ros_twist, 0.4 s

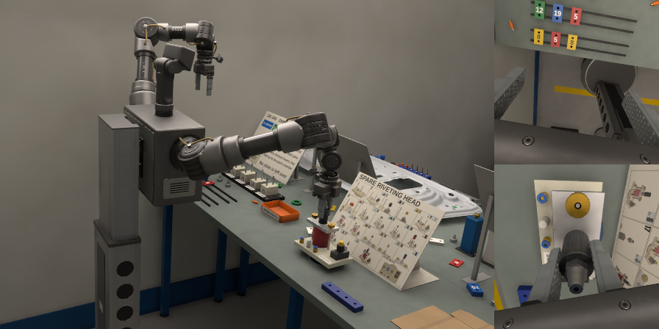R 542 -340 165, 0 0 -100, 95 32 0, 31. L 389 419 462, 0 0 -100, 0 -100 0, 110. Base. Camera -649 -1841 961, 47 82 -32, 88 -47 7

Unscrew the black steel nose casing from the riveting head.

right_twist: {linear: {x: -0.001, y: 0.001, z: 0.001}, angular: {x: 0.00, y: 0.00, z: 0.58}}
right_gripper: {position: 0.042}
left_twist: {linear: {x: 0.000, y: 0.000, z: 0.000}, angular: {x: 0.00, y: 0.00, z: 0.00}}
left_gripper: {position: 0.110}
cmd_vel: {linear: {x: 0.000, y: 0.000}, angular: {z: 0.000}}
